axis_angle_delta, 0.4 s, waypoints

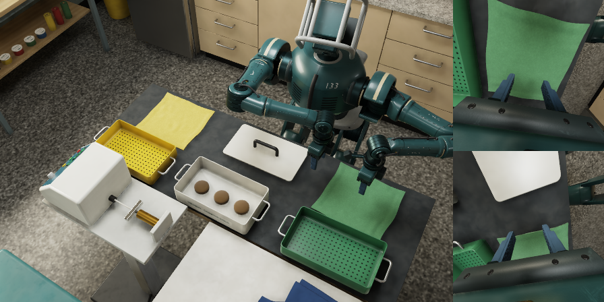R 291 108 111, 0 0 -100, -100 7 0, 56. L 308 297 110, 0 1 -100, -100 7 0, 56. Base. Camera 1286 412 1420, -51 -37 -77, -52 85 -6

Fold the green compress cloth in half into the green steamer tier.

right rotation: -0.51 0.13 0.85 0.1
left position: 0.0 0.0 0.0; rotation: -0.99 0.07 -0.10 0.1
base: 0.7 5.6 0.1
